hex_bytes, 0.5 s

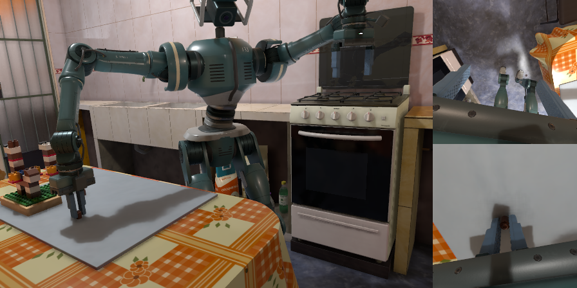R -427 382 860, 0 100 0, 58 0 82, 15. L 402 37 972, 0 100 0, -93 0 -37, 110. Base. Camera 411, -1 23 97, 100 6 0

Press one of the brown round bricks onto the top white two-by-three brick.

8398196A6800800800FF7800800800800800800000800800800
